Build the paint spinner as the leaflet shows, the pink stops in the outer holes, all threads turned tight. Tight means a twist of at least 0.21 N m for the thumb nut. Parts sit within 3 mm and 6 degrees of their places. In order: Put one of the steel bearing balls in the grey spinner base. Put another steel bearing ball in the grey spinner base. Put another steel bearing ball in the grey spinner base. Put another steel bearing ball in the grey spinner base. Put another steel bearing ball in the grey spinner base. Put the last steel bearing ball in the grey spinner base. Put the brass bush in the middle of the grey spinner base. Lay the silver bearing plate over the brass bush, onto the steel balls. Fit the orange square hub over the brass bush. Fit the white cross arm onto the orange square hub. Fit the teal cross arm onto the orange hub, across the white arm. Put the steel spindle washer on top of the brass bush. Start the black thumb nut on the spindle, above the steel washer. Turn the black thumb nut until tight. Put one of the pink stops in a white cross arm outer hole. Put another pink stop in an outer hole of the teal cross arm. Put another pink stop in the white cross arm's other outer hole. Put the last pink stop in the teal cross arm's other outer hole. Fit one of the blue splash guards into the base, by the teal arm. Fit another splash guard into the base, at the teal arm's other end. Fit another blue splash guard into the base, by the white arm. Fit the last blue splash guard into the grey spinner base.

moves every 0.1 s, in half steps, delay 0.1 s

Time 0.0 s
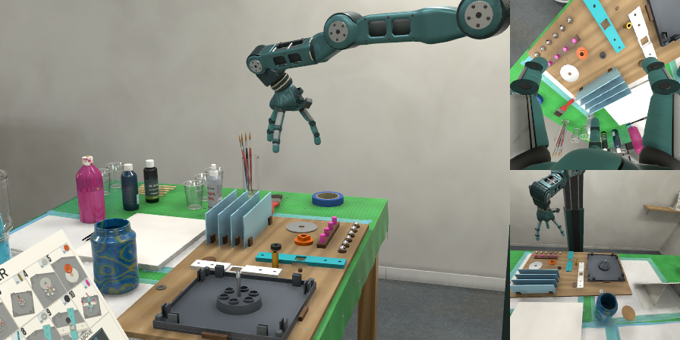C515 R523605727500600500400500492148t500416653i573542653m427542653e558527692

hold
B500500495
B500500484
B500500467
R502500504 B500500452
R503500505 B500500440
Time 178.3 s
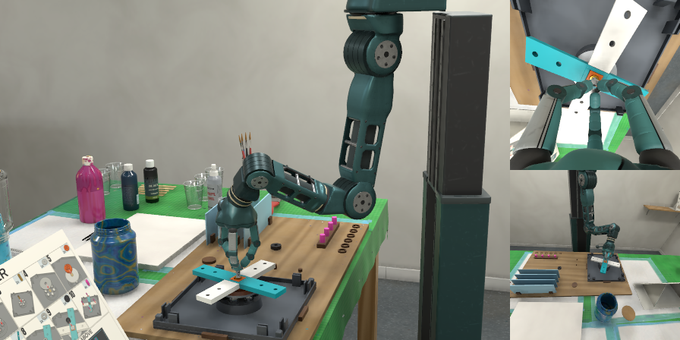C515 R488656630500600500575500434012t500487653i511507653m486508653e557622644

R500500500
R500502500
R499506498
R499510498
R500510500
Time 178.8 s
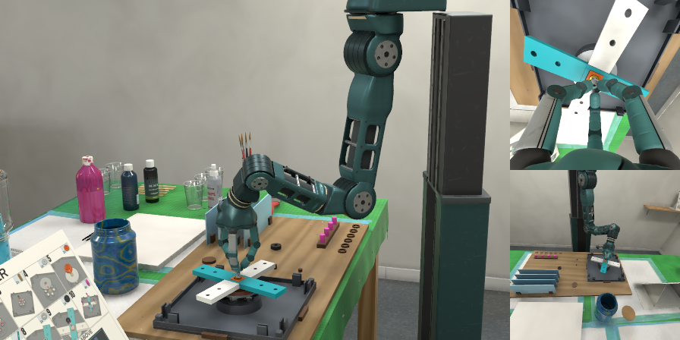C515 R488657630500600499575500434012t500487653i511507653m486508653e557622644

R500500500
hold
hold
hold
hold
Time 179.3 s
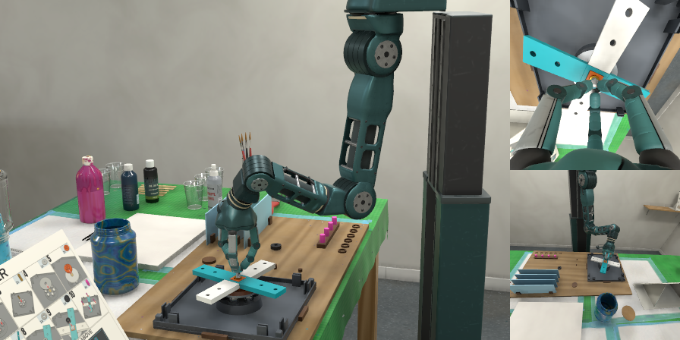C515 R488657630500600499575500434012t500487653i511507653m486508653e557622644

hold
hold
R500502500
R500508500
R500512500
R500500500
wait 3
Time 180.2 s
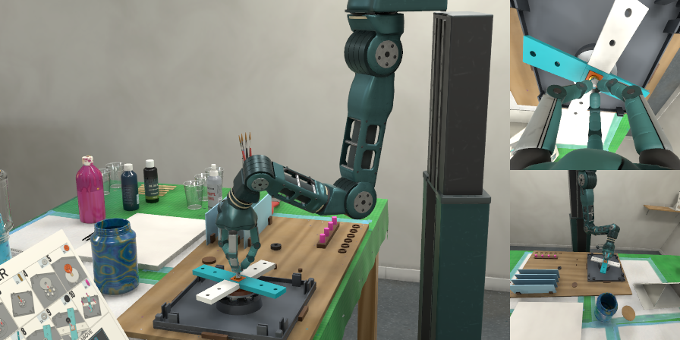C515 R488657630500600499575500434012t500487653i511507653m486508653e557622644

hold
hold
hold
R498500501
R496500501
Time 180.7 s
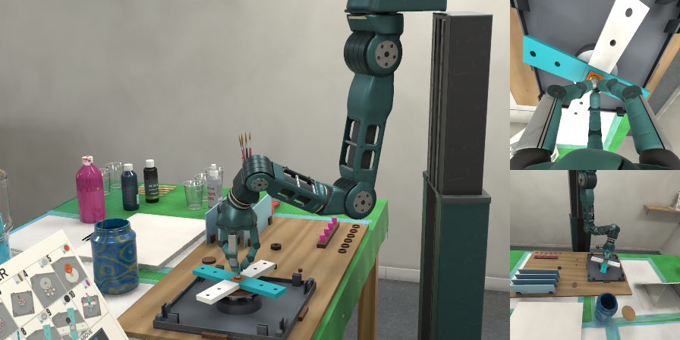C515 R488657630500600499575500434012t500487653i511507653m486508653e557622644

R497500499
R501500497
R505500497
R506500501
R502500503
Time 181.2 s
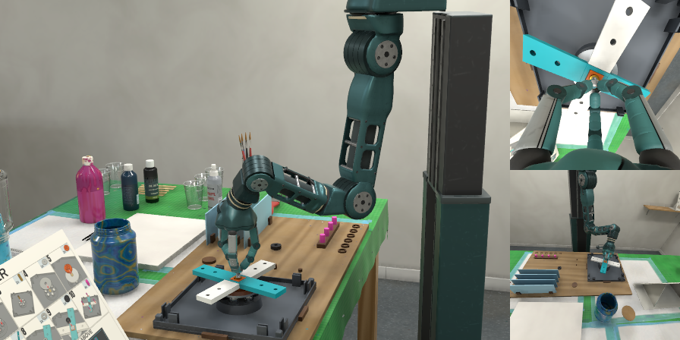C515 R488657630500600499575500434012t500487653i511507653m486508653e557622644

R498500504
hold
R499500498
R499504498
R499508498
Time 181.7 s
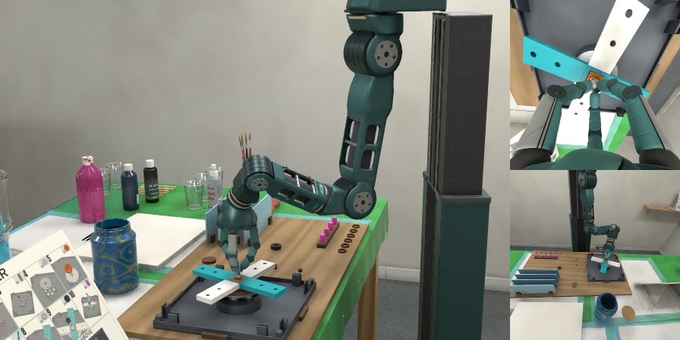C515 R488657630500600499575500434012t500487653i511507653m486508653e557622644

R500514500
R500500500
hold
hold
hold
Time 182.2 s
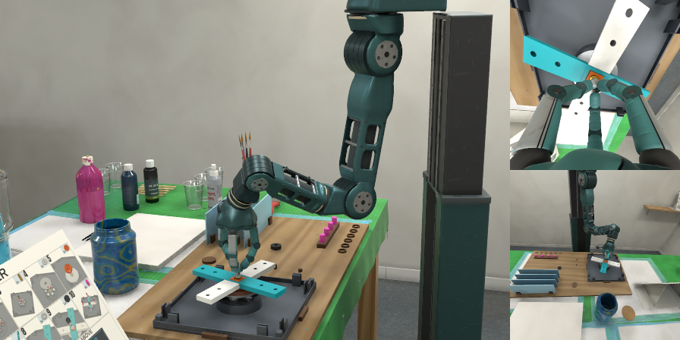C515 R488657630500600500575500434012t500487653i511507653m486508653e557622644

hold
hold
hold
R496500501
hold
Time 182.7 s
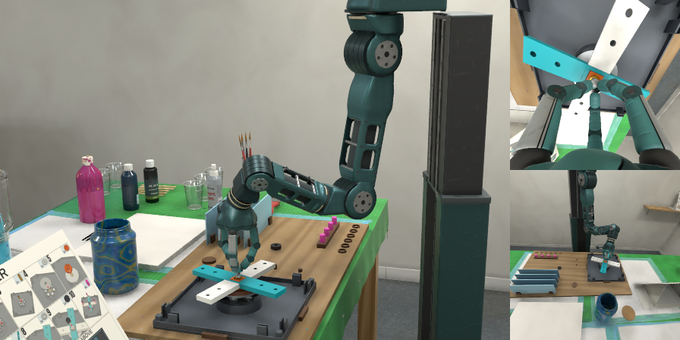C515 R488657630500600499575500434012t500487653i511507653m486508653e557622644

R498500497
R502500496
R506500498
R508500502
R503500505
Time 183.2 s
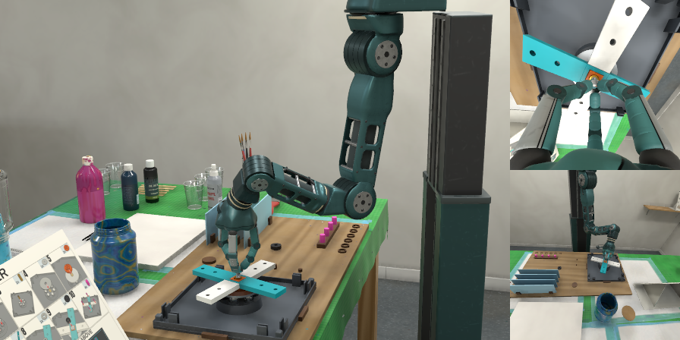C515 R488657630500600499575500434012t500487653i511507653m486508653e557622644

R497500507
R497500502
R498502497
R498504497
R499508498
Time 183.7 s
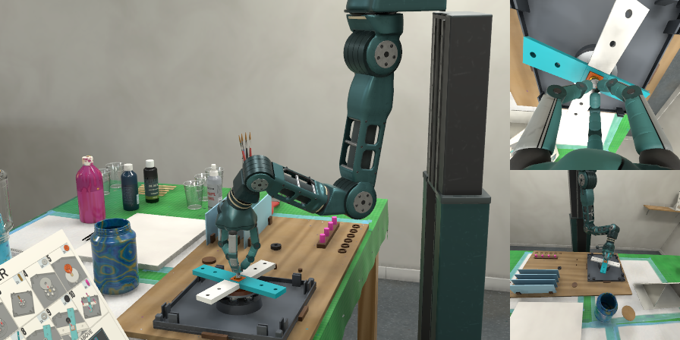C515 R488657630500600500575500434012t500487653i512507653m486508653e557622644

R499512498
R499500498
hold
hold
hold
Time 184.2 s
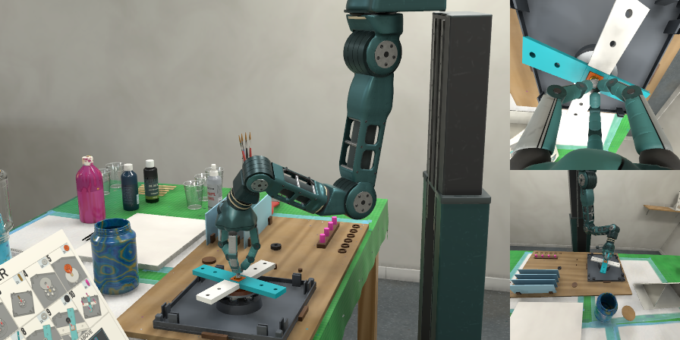C515 R488657630500600500575499434012t500487653i512507653m487508653e557622644

hold
hold
R499494498
R499490498
hold
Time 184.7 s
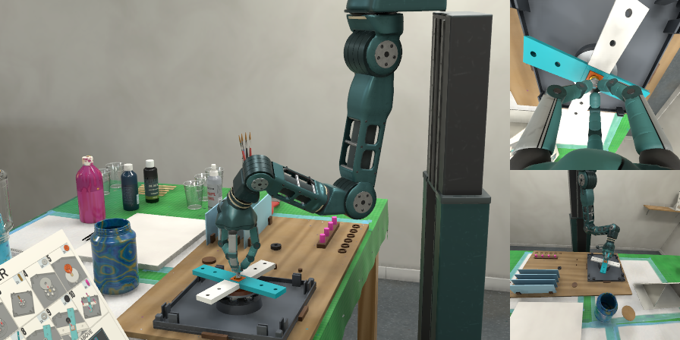C515 R488656630500600499575500434012t500487653i512507653m487508653e557622644

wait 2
R501500502
R501502502
R501504502
R501508502
R501510502
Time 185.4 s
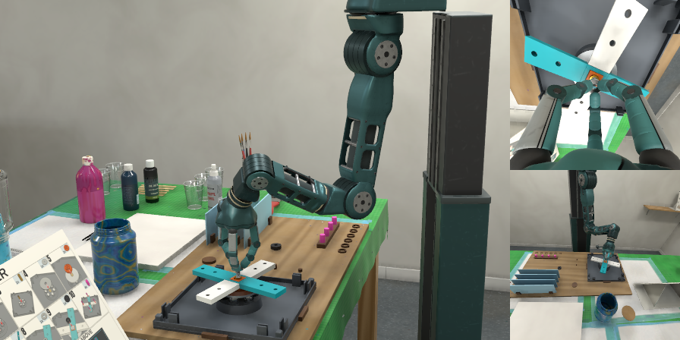C515 R488656630500600499575500434012t500487653i512507653m487508653e557622644

R500510500
R500510500
R500510500
R500510500
R500510500
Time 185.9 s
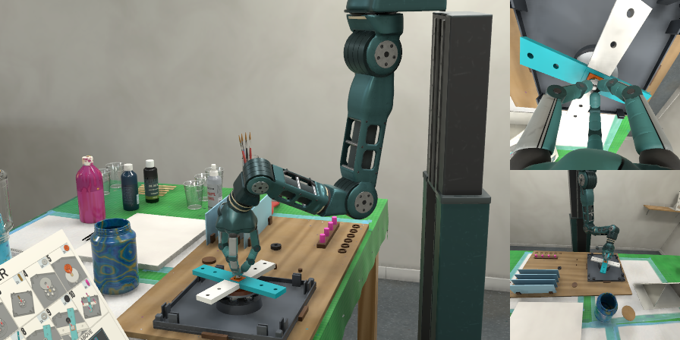C515 R488659630500600499575500434012t500487653i512507653m487508653e558623645

R500510500
R500510500
R500508500
hold
hold
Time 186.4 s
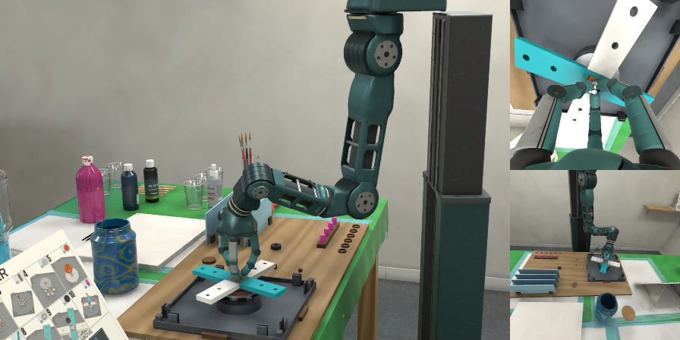C515 R488661630500600499575500434012t500487653i512507653m487508653e559623645

Rt500505497i492496495m508495496
Rt500496499i501501498m500500498
Rt500486500i511506499m491505500
Rt500483500i514508500m487507500
Ri513508501
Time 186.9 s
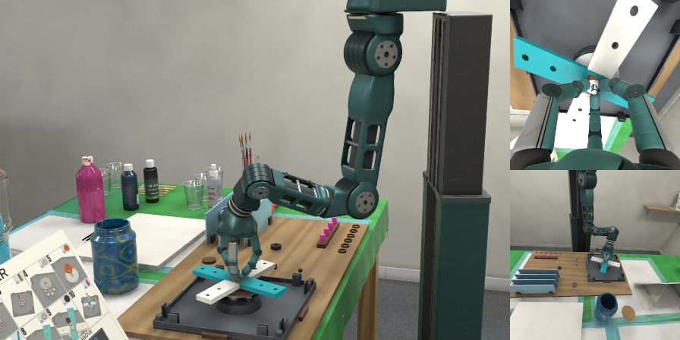C515 R488662630500600499575499434016t500483652i513508652m486508652e559623645

Rt500494500
hold
hold
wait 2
R500496500
R500484500e500484500
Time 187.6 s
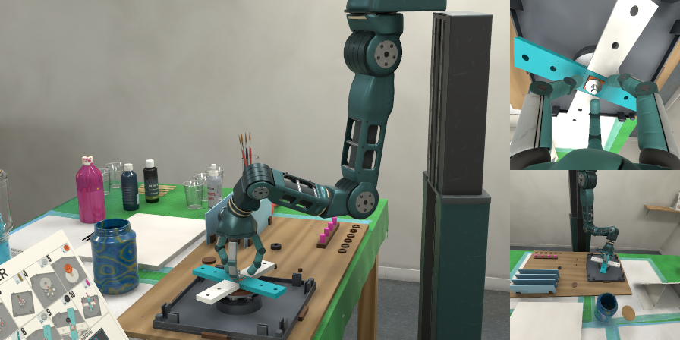C515 R488662630500600499575500434044t500470652i527515653m474515653e559623645

R500468500e500468500
R500456500e500458500
R502448499e497458499
R500450500e499458498
R500456500e500458500
